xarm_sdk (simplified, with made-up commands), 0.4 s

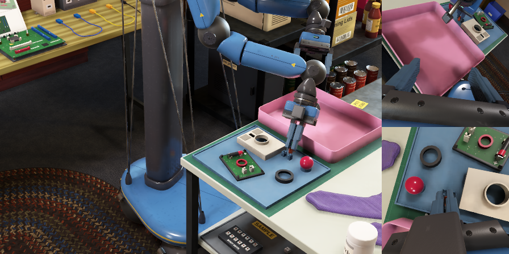R 504 -256 46, 2 -60 -80, -100 -4 0, 8. L 431 60 133, 25 -74 -62, -91 -41 13, 94. Base. Camera 1014 -1709 1093, -42 72 -55, 86 51 0
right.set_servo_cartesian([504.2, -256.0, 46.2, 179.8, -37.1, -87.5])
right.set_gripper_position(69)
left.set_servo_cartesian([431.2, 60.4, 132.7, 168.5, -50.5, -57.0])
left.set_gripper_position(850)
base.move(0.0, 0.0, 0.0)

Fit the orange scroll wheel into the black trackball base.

right.set_servo_cartesian([489.7, -286.5, 76.1, 179.6, -37.0, -76.6])
right.set_gripper_position(0)
left.set_servo_cartesian([431.0, 60.4, 132.8, 168.7, -50.4, -57.1])
